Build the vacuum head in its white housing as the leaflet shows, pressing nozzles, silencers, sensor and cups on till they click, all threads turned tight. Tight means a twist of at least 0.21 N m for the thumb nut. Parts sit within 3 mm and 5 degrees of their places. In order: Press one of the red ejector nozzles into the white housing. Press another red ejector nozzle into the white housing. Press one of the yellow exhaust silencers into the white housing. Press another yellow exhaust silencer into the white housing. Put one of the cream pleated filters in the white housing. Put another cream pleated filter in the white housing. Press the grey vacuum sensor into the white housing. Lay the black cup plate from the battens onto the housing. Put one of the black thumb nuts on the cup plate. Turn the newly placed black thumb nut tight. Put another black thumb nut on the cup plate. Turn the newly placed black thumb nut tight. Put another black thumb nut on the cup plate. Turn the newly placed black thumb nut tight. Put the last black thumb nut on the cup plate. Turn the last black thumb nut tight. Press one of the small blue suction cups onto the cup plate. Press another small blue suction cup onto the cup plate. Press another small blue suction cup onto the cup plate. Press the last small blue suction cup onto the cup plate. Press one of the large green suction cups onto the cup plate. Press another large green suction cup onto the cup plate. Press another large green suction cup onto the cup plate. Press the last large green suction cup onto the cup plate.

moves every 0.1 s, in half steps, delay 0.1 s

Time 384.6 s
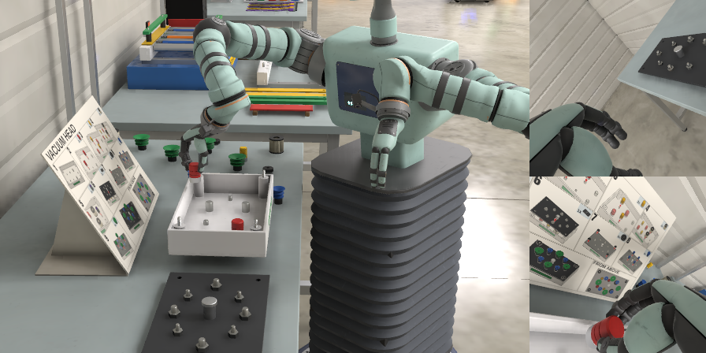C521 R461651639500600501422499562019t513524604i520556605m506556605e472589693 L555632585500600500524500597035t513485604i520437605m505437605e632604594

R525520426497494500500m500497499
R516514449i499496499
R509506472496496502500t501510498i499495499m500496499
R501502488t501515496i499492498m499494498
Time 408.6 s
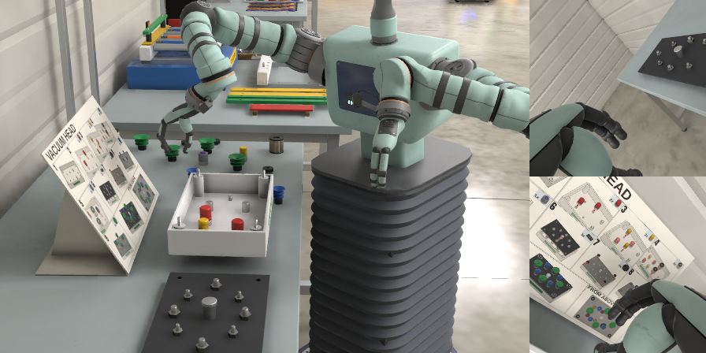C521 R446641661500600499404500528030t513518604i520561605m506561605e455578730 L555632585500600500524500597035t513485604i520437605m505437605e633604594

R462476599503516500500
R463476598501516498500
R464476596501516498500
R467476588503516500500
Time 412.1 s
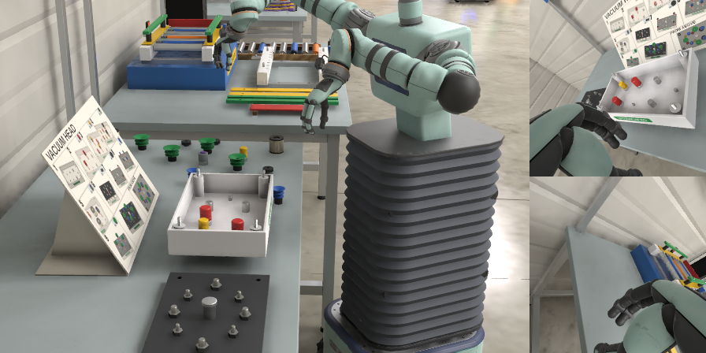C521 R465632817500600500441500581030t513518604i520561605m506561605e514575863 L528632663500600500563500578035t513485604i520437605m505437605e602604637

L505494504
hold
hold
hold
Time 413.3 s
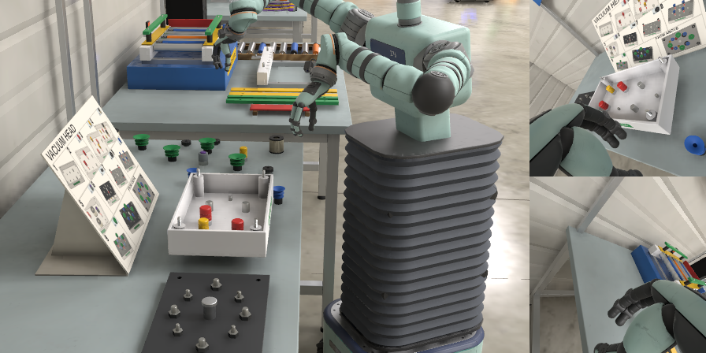C521 R465632817500600500441500581030t513518604i520561605m506561605e514575863 L520638679500600500563500577037t512485604i520436605m505436605e582606644

L458530591502504501500e415494548
L459528589
L460526591502502501500e421494563
L459528592e425500571
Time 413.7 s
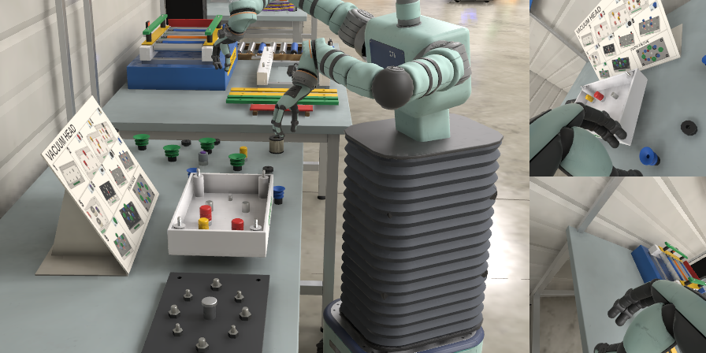C521 R465632817500600500441500581030t513518604i520561605m506561605e514575863 L510645699501600500565500576037t512485604i520436605m505436605e563603656

L458528591502504501500
L459528589
L460530588
L459530589500502503500e451536583
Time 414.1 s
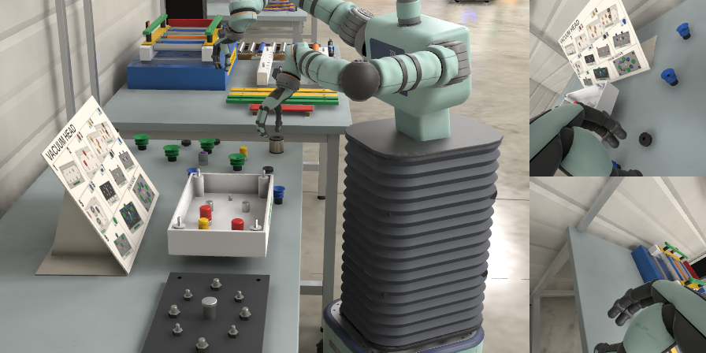C521 R465632817500600500441500581030t513518604i520561605m506561605e514575863 L500652719501600499566500575037t512485604i520436605m505436605e549606673

L459528589e459542587
L459528589502504501500
L460528588
L463528580503502502500
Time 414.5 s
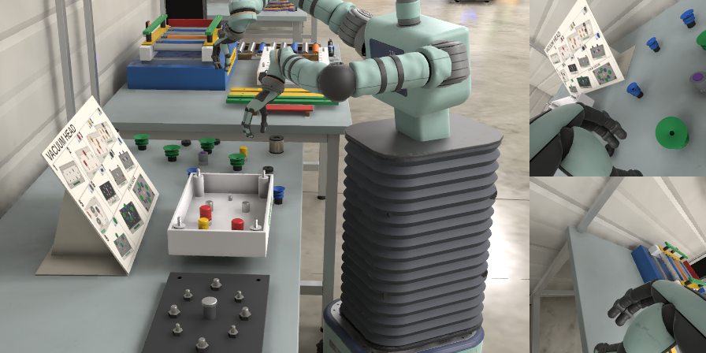C521 R465632817500600500441500581030t513518604i520561605m506561605e514575863 L490659739501600499567500574037t512485604i520436605m505436605e540612694

L469522570503502502500
L478514549
L488508529
L496504512
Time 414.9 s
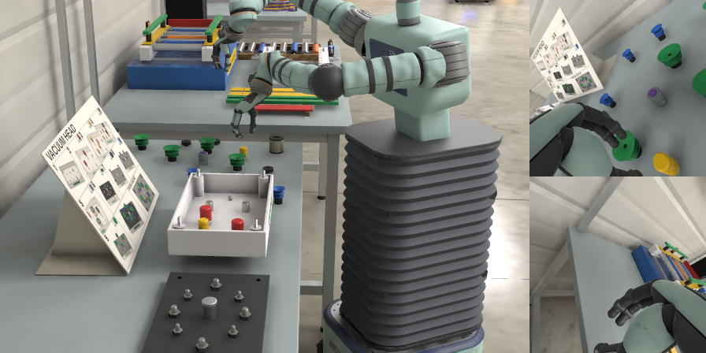C521 R465632817500600500441500581030t513518604i520561605m506561605e514575863 L483664752501600499568500573037t512485604i520436605m505436605e539616707

hold
hold
hold
L502506501
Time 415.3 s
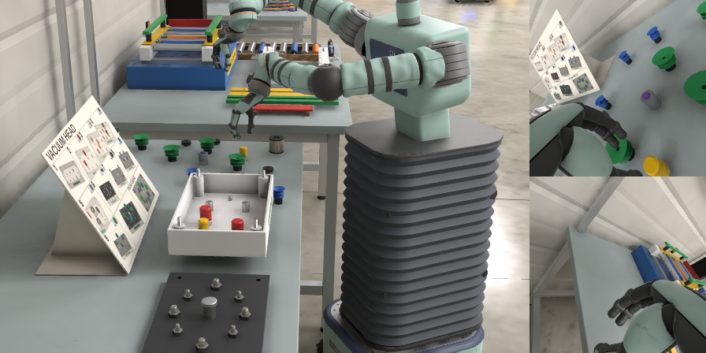C521 R465632817500600500441500581030t513518604i520561605m506561605e514575863 L483665753500600500568500573037t512485604i520436605m505436605e539616707

L503520502t500497500i500503500m500503500
L504540505t500492500i500508500m500509500
L502552507t500496500i499503500m500502500
L504546505t501483496i499508498m500508497
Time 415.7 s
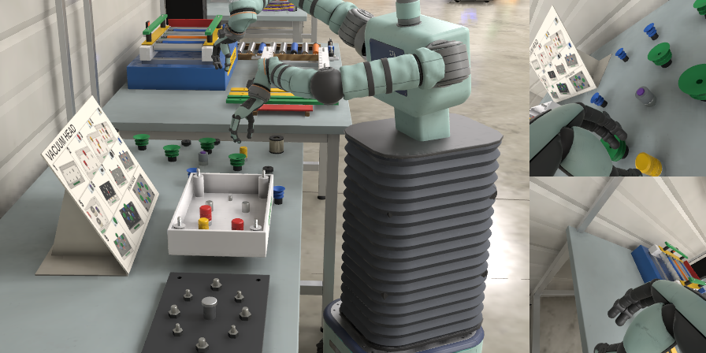C521 R465632817500600500441500581030t513518604i520561605m506561605e514575863 L483672754501600500568500573027t513481604i520440605m505441606e540621709

L504530501t500498500i500504500m500504500
L506514499t500498501
L504502498t500499500i500499500m500501500
Lt502482493i499507497m499508496
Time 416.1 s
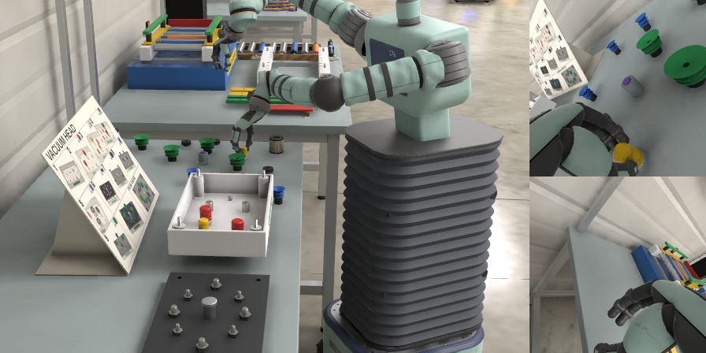C521 R465632817500600500441500581030t513518604i520561605m506561605e514575863 L483678755500600500568500573019t513476604i520445605m505445605e540624710

R503496500 Lt504468484i498515494m499514492
Lt504467482i498517493m499517491
Lt504468482i497519493m500519491
Lt504468483
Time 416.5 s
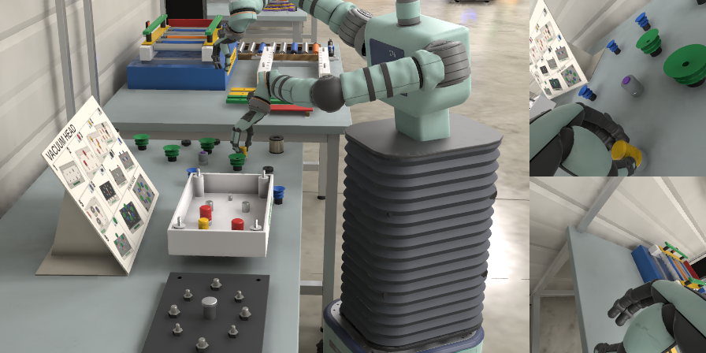C521 R465632817500600500441500581030t513518604i520561605m506561605e514575863 L483678755500600500568500573013t514471602i521445604m504445604e540624710

hold
Lt504470484i497516494m494517492
L504496498t504475489i497512496m495514494
Lt504481493i498509498m497511496
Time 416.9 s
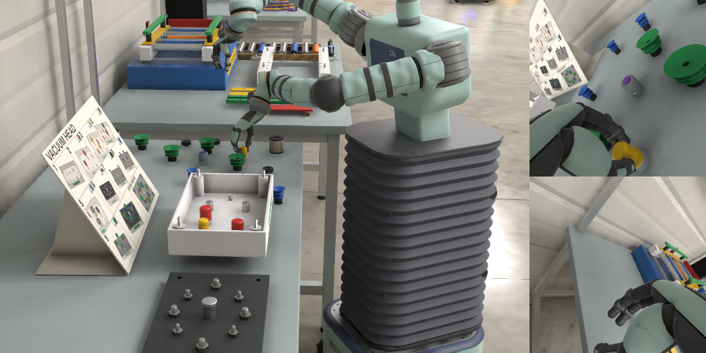C521 R465632817500600500441500581030t513518604i520561605m506561605e514575863 L483678755500600500568500573013t511472603i521447604m506445605e540624710

Lt504485495i498507498m500509497
Lt503487496i499506498m499508497
Lt502489496i499505498m500506497
L503490500t502490497
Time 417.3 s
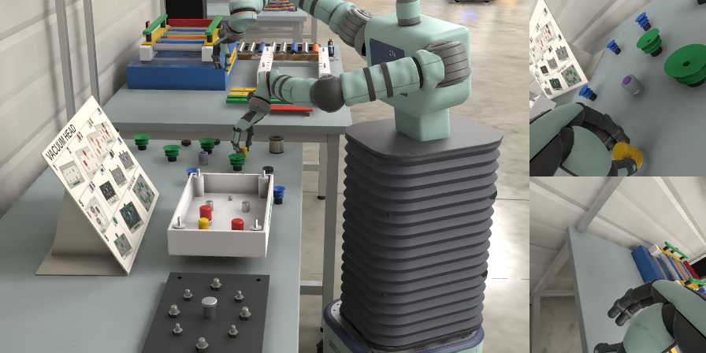C521 R465632817500600500441500581030t513518604i520561605m506561605e514575863 L483678755500600500568500573015t513473604i520446605m505446605e540624710

L503478500t502485495i499508498m500508497
L504458495t503477491i498512496m499512495
L503432492t503472487i498514495m499514494
L503416480
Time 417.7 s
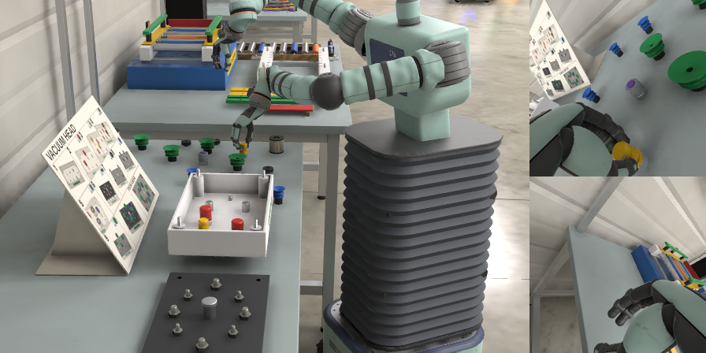C521 R465632817500600500441500581030t513518604i520561605m506561605e514575863 L483672754500600500568500573014t514473603i520446605m505446604e539619708

L504410462t502473488i498515495m500515494
L504414442t502475489i497514495m500514494
L505426425t502477491i497513496m500513495
L504442410t501481493i498510497m500510496e515480425
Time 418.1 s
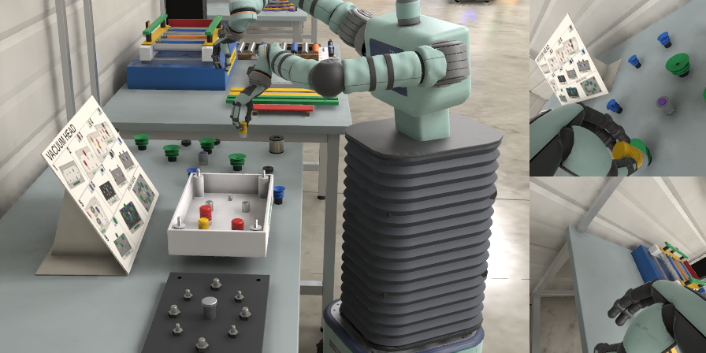C521 R465632817500600500441500581030t513518604i520561605m506561605e514575863 L483653745500600500568500573014t513473604i520446605m505446605e540609696

L504456400t501485495i499508498m500508497e523494421
L505470395t500488496i499506498m500506498
L505480395t500491497i499505498m500505498
L505490395t500492498i499504499m500504499
